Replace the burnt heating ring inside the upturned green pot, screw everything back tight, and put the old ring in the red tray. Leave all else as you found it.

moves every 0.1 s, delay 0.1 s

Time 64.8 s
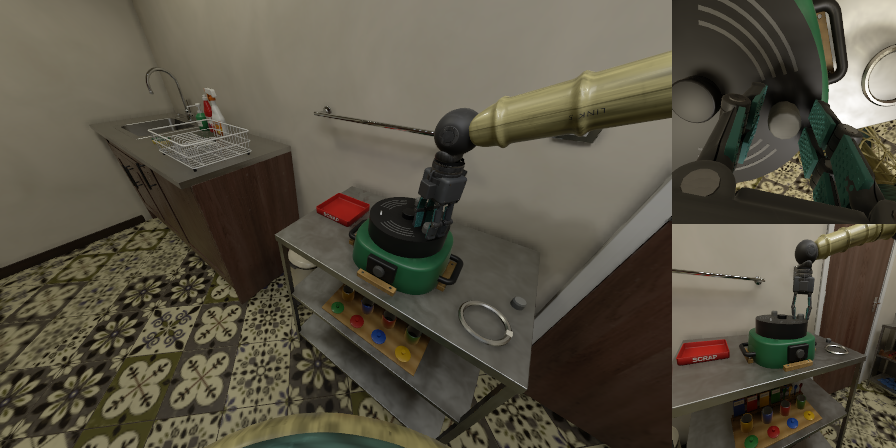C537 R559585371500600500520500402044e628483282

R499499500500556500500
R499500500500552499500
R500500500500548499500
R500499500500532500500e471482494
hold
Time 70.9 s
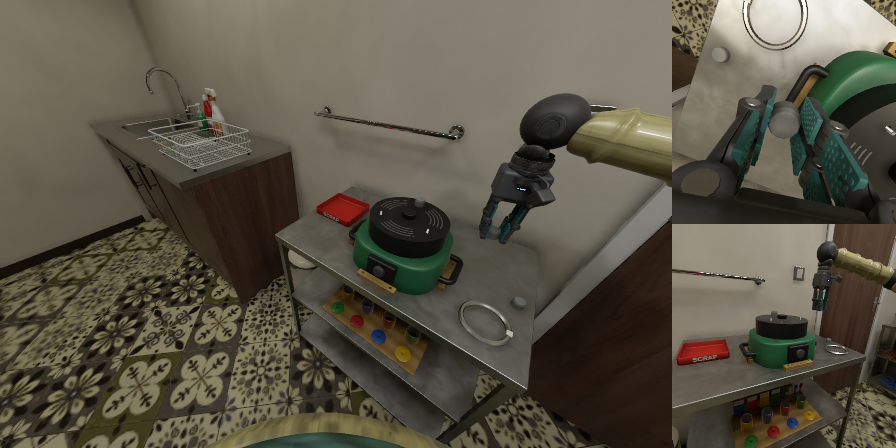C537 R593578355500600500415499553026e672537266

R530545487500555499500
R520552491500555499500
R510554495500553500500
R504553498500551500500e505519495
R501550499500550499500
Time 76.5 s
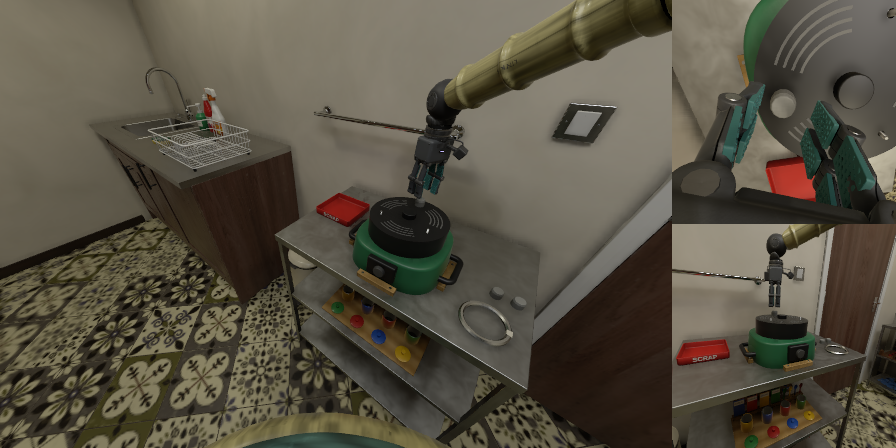C537 R564576404500600500409500459048e592471297

R500524501
R500525501e496505508
R500516500500500500460e495502505
R499507499501500500460
R499502500501500500460
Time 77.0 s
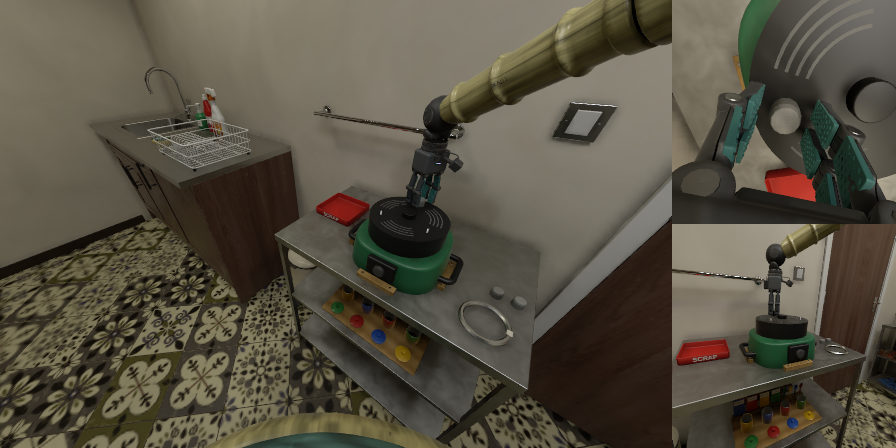C537 R564585405500600500409500459044e591473300

R500500500500500500472
hold
hold
R499500500500476500500
R499501500500452500500
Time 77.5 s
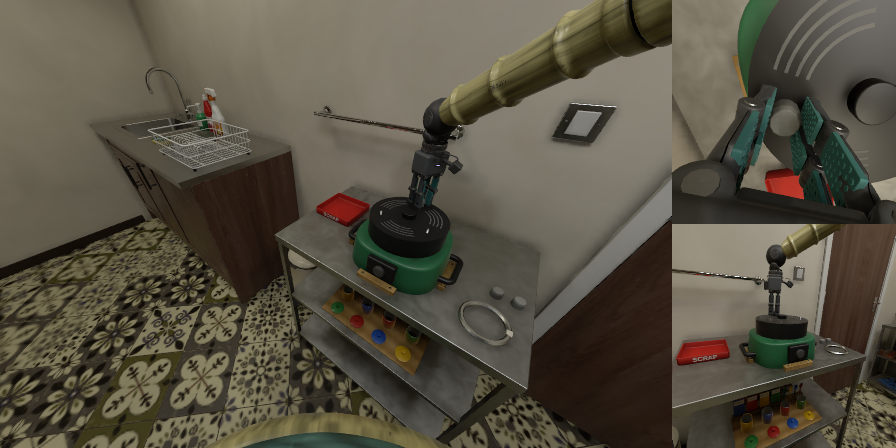C537 R564585405500600500411501455027e591473300

R500501500500442501500
R500501500499441501500
R500501500499441501500
R500501500499442501500
R500501501499442501500
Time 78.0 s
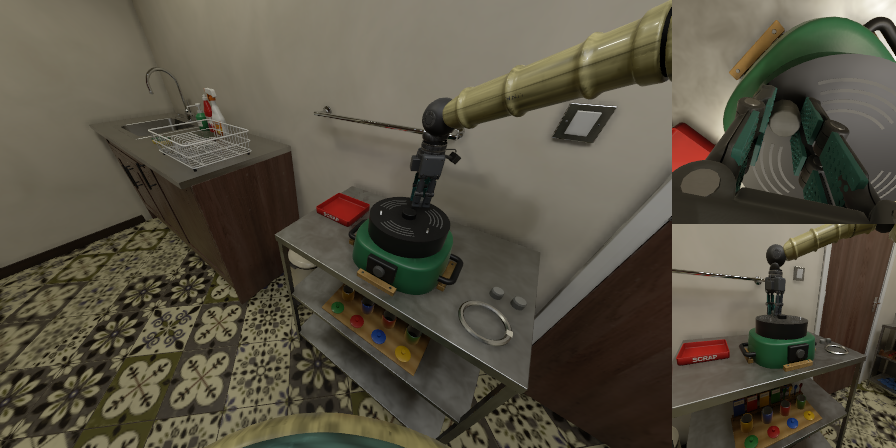C537 R564585405501600501495501400027e610483302

R500501501499442500500
R500501501499443500500
R500501501499444500500
R500501501499444500500
R500501501499444500500
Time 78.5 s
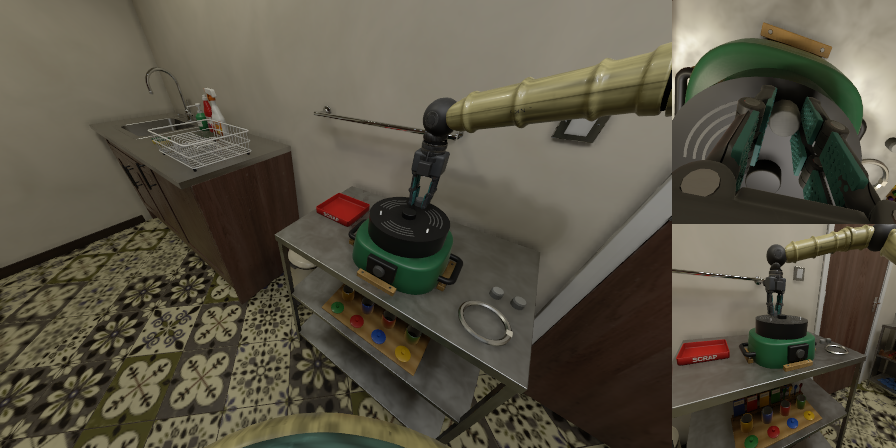C537 R563585405500600501585500447027e625496305

R500501501499444500500
R500501501500445500500
R500501501500445500500
R500500501500445500500
R499500501500445500500
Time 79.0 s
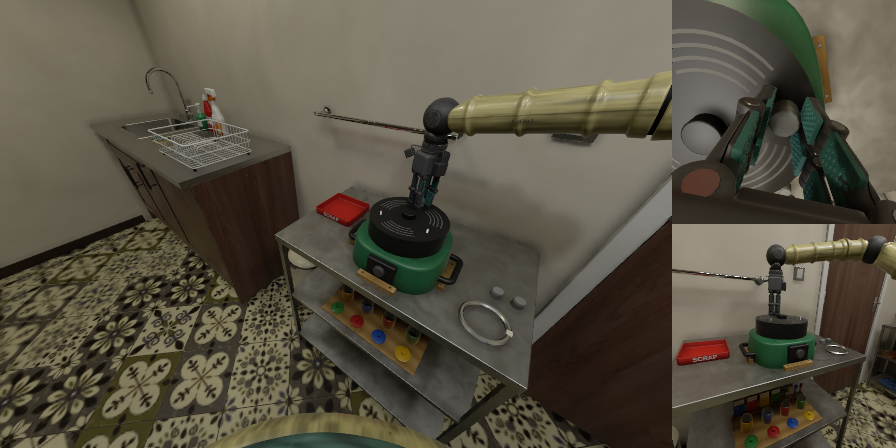C537 R564585405500600500589500545027e633508307

R499500501500446500500
R499500501500447500500
R499500501500447500500
R499500501500448500500
R499500500500447500500
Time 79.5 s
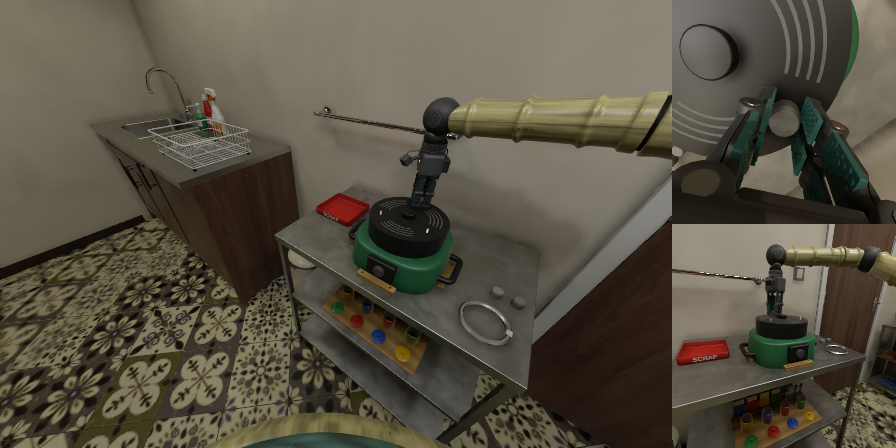C537 R564585405500600500510500599027e638517310

R499500500500446500500
R499500500500447500500
R499500500500448500500
R499500500500448500500
R499500500500447500500
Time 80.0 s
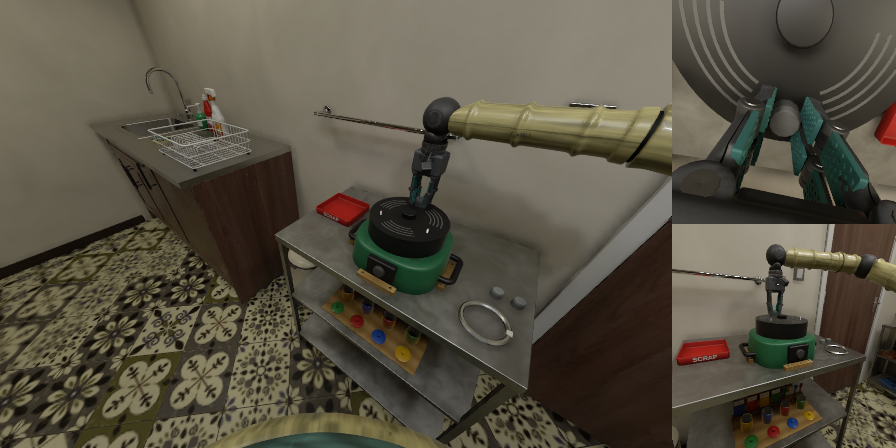C537 R564585405500600500422500563027e641524312

R499500500500448500500
R499500500499447500500
R499500499499448500500
R499500499500448500500
R500500499500455500517
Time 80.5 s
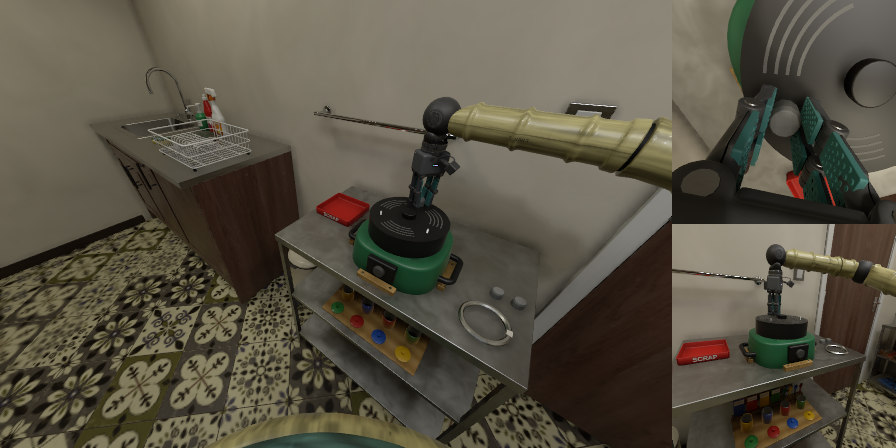C537 R564584405500600501408500461027e643531313

R500500499499474500500
R500500499499492500500
R499500500500499500500
hold
hold
hold
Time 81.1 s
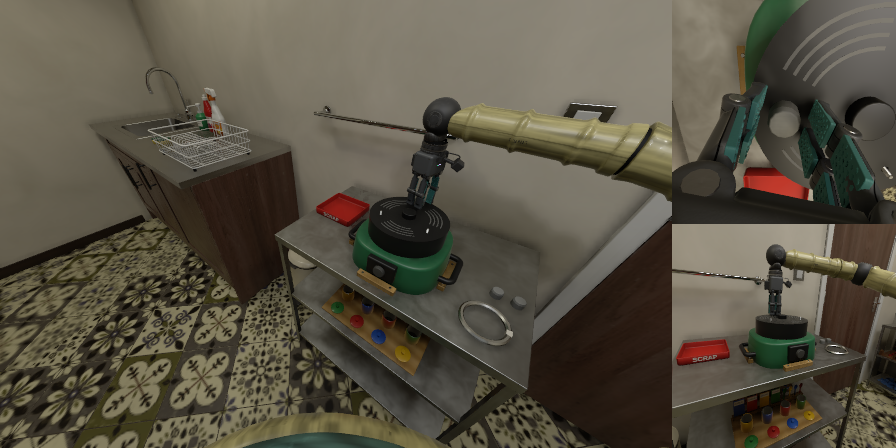C537 R564585405500600500419500441044e643533314

hold
hold
R500499499
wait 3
R500500500500522500500
R500500500500543500500
